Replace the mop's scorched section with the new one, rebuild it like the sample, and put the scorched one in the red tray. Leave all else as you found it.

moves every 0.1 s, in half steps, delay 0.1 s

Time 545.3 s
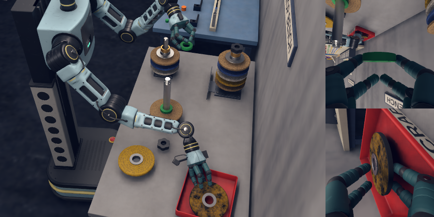C546 R538810444530552420482585549035t519477631i519528631m481527631r481477631e447771507 L525743580539549422590500544049t518532631i519466631m481491625r481508626e456773642

R498504501515500506500i500495500m500496500 Lt500492499i500514498m500488504r500512504
R498504501515500506500m500496500 Lt500493499i500512498m500489503r500511503
R498504499515500506500i500496500 Lt500493499i500511498
R498506499515502506500 Lt500491499i500515498m500499500r500501500
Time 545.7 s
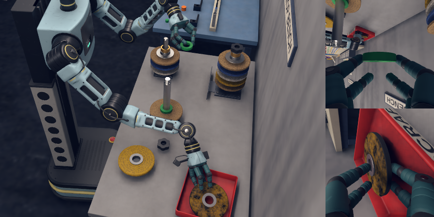C546 R538812444528560425479580556031t519477631i519524631m481523631r481477631e449769506 L525743580539549422590500544050t518532632i519466631m481479630r481521630e456773642

R498506501515500506500 Lt500487498i500521496m500507498r500493498
R498506501515500506500 Lt500483496i500527493m500514495r500486495
R495506503515500504500 Lm500512496
R495504503514500504500 Lt500485497i500524494m500505498r500495498
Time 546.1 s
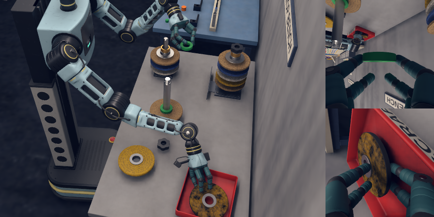C546 R538814443525568431476573564029t519477631i519522631m481522631r481477631e451767506 L525743580539549422590500544049t518532631i519466631m481486628r481514628e456773642

R496502507513500505500 Lt500488498i500520496m500496502r500504502
R495500513515500506500m500501500 Lt500491499i500516497m500491503r500509503
R492498516515500506500i500501500 Lt500493499i500513498m500489503r500511503
R491496518515500504500 Lt500494499i500511498m500490502r500510502
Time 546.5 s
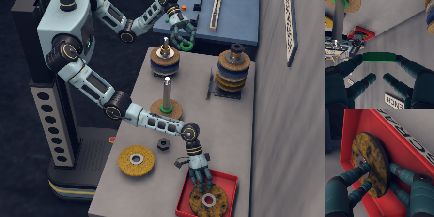C546 R537815445523575437474567570029t519477631i519522631m481523631r481477631e453765505 L525743580539549422590500544050t518532632i519466631m481484628r481516628e456773642

R491492518511500505500 Lt500492499i500513498m500495501r500505501
R491486518508500502500 Lt500489498i500518496m500503499r500497499
R491476518502500501500 Lt500484496i500526493m500512496r500488496
R492464516494500498500 Lt500479494i500533490m500519493r500481493
